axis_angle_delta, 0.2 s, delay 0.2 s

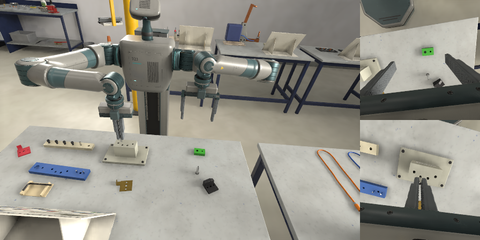R 536 -41 135, 0 0 -100, -9 100 0, 7. L 446 299 209, 0 0 -100, 0 100 0, 128. Base. Camera 1182 224 724, -81 0 -59, -5 100 6

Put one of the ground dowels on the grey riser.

right position: 0.0 0.0 -1.3; gripper: 0.0
left position: 0.0 0.0 0.0; rotation: 0.99 0.05 0.11 0.1
base: 0.0 0.0 0.0
